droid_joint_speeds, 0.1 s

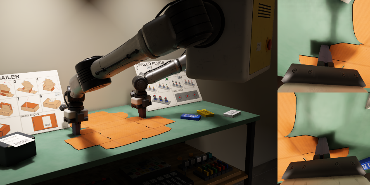R joints 63 40 -92 81 69 -71 63, 542 -271 13, -2 -7 -100, -29 -95 7, 0. L joints 66 4 -91 37 74 -71 20, 649 93 13, 1 6 -100, -28 -96 -6, 0. Torso joints 402. Base. Camera -285 900 442, 57 -79 -21, -81 -58 -2

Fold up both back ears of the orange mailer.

[0.01, -0.05, 0.01, 0.00, 0.00, -0.04, 0.04, 1.00, 0.00, -0.02, 0.00, 0.03, -0.02, -0.01, 0.06, 1.00, -0.001, 0.000, 0.000, 0.00]
